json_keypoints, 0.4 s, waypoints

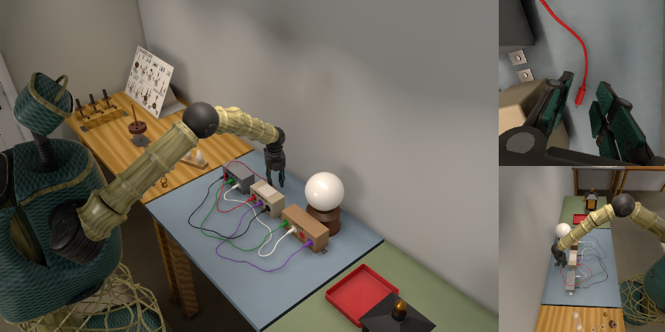R 863 47 61, 0 0 -100, 97 -26 0, 34. Camera 212 -1362 1335, 28 74 -61, 92 -39 -6
{"arm": {"points": [862.6, 47.2, 180.8, 836.4, 54.5, 60.9, 888.9, 40.4, 60.8]}}

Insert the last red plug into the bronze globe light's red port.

{"arm": {"points": [864.7, 43.4, 136.5, 843.8, 49.2, 16.5, 885.7, 38.0, 16.5]}}
